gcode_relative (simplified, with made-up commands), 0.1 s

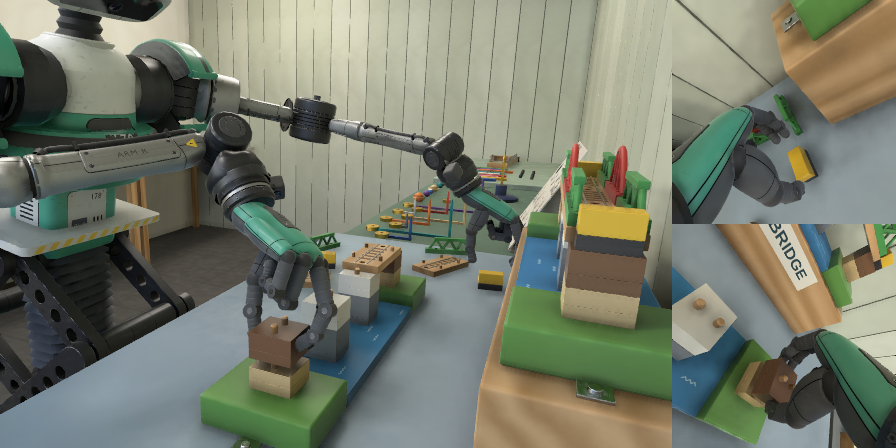R 528 -178 96, 1 -34 -94, 100 0 1, 45, tips 15 16 124, 24 76 125, 7 76 125, -10 42 56, -22 42 51. L 694 330 61, 1 1 -100, -98 -18 -1, 59, tips 15 -10 124, 24 -84 126, 6 -84 125, -9 -40 66, -21 -39 60. Base. Camera 770 -601 331, -38 89 -23, 92 40 2

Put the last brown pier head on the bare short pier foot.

T1 G91 G1 X-0.2 Y0.0 Z-2.8 A0.0 B0.0 C0.0 S30.5
T2 G91 G1 X0.0 Y0.0 Z0.0 A0.0 B0.0 C0.0 S58.8
